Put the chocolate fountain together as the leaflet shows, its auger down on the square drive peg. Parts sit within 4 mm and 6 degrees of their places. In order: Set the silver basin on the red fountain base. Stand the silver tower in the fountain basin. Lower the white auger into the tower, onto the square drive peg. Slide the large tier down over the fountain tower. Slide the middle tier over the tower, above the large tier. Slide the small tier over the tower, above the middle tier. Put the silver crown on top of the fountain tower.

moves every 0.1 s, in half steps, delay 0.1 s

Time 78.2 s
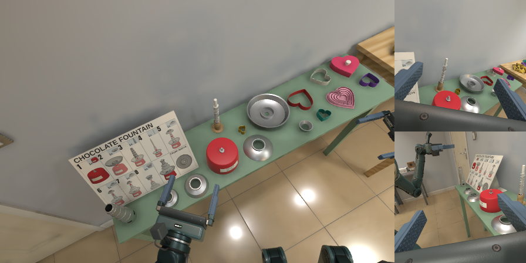C559 R605656327402508483482495598110e673687272 L477633294527507596596496473110e476696209

hold
R500496500 L500496500
R500482500e500482500 L500482500e500482500
R500466500e500464500 L500466500e502466499
R500454500e500454500 L500454500e498454501
R500448500e500454504 L500446500e492450502
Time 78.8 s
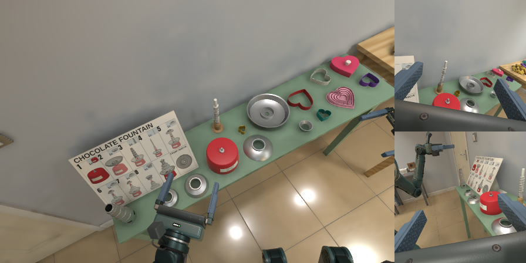C559 R605649327402508483482494598110e673681273 L477627294527507596596496473110e476689209

R500450500e501456502 L500452500e495454503
R500456500e500458500 L500458500e500458500
R500460500e500458500 L500460500e502460499
R500458500e500458500 L500456500e500458500
R500462500e499460498 L500462500e503460498
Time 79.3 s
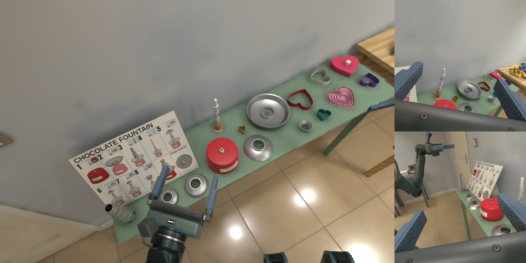C559 R605637327402508483482495598110e673669273 L477614294527507596596496473110e475677209

R500472500e500466496 L500472500e511468496
hold
hold
hold
hold
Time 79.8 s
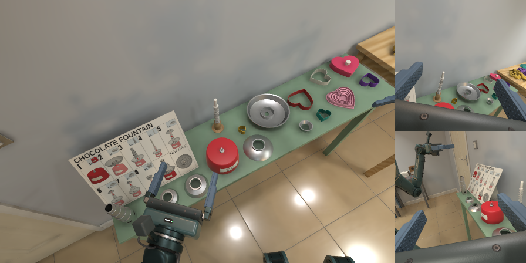C559 R605634327402508483482495598110e673665272 L477611294527507596596496473110e476673209

hold
B501501501
B505504510
B511510524
B518517540
B525523553
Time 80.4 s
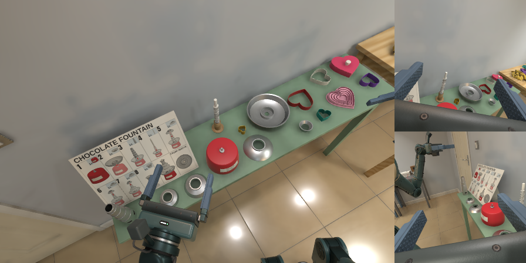C559 R597633331403508478478494597110e665665282 L471610292523507597597496478110e472673206

B529527563
B532530570
B533531572
B531529568
B528527562
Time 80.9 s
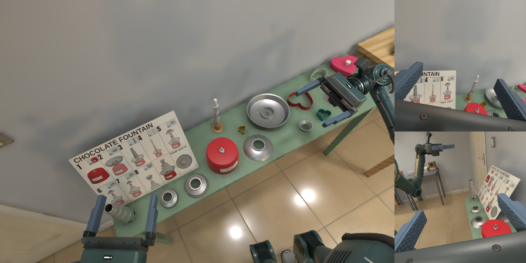C559 R549634345411508455455495589110e626665315 L437611277498507600600496502110e459673193

B523522551
B517516537
B510509522
hold
hold
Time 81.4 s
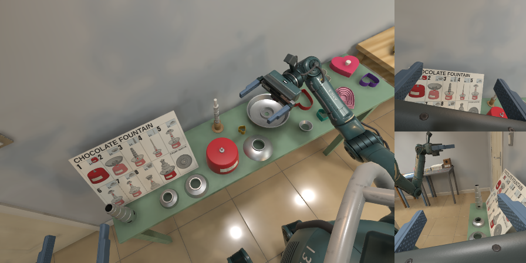C559 R520634347418508443442495581110e605665327 L418611263484507598599496516110e454673185

hold
hold
hold
R505512509500506496474
R511526519499512491500
